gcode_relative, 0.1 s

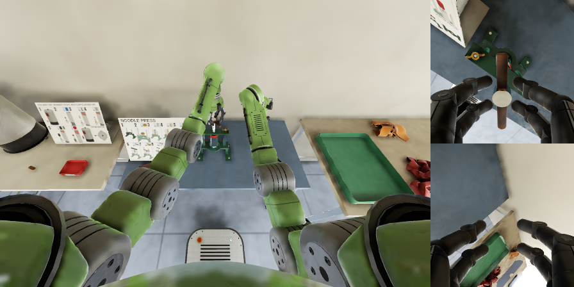R 687 -270 361, 47 -53 -71, 73 -22 65, 40, tips 18 -28 146, 18 28 146, -18 28 146, -18 -28 146. L 654 6 331, 0 1 -100, 58 -81 -1, 26, tips 18 21 147, 18 -21 146, -18 -21 147, -18 21 147. Base. Head 0 54. Camera 108 -1 884, 58 0 -82, 0 -100 0

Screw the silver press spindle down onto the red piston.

T2 G91 G1 X-0.9 Y-2.3 Z5.2 A-0.4 B-1.1 C0.0 S26.2
